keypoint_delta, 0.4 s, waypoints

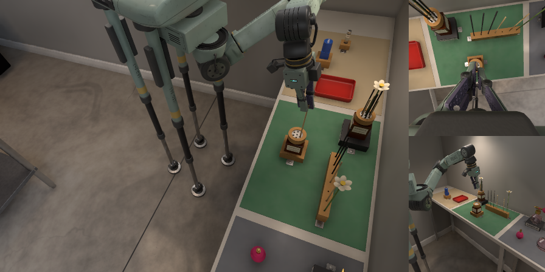R 208 621 533, 23 96 -13, -51 0 -86, 2. Base. Camera 868, -10 81 58, 99 12 0

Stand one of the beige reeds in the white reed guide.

R503559500493500495498500503 B500500500
